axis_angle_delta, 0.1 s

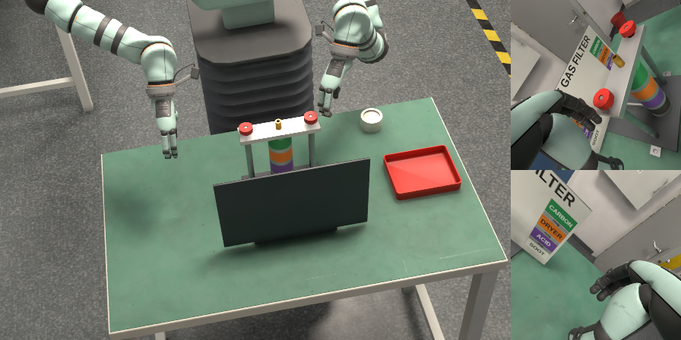R 482 -247 213, 0 0 -100, 99 -15 0, 47, tips 13 9 105, 18 69 106, 3 69 105. L 453 123 227, 0 1 -100, -82 58 1, 47, tips 13 -9 105, 18 -69 106, 4 -69 105. Base. Camera 1727 -168 1479, -66 5 -75, 17 98 -8

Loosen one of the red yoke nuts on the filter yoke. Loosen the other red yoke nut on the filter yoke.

right position: 0.0 2.8 2.9; rotation: 0.00 0.02 -1.00 6.0; gripper: 3.1; thumb: 0.1 0.8 -0.1; index: 0.0 -0.5 -0.1; middle: 0.0 -0.3 0.0
left position: 0.3 -0.6 2.1; rotation: -0.03 0.02 -1.00 18.5; gripper: 3.1; thumb: 0.1 -1.0 -0.1; index: 0.0 0.5 -0.1; middle: 0.0 0.3 -0.1
base: 0.0 0.0 0.0
